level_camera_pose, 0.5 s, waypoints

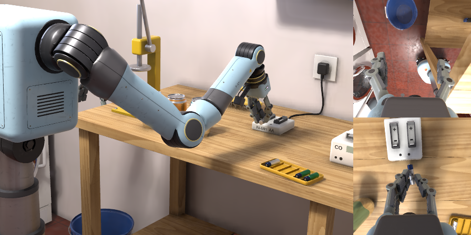R 274 530 1719, 26 91 32, 78 -1 -62, 12. L -310 623 2159, 0 100 0, 78 0 -63, 104. Camera 595, 1 30 96, 100 -2 0
R569632680526591532578499438012 L423656790500600500578500437104

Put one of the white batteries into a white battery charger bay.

R574631700527593526573498432008
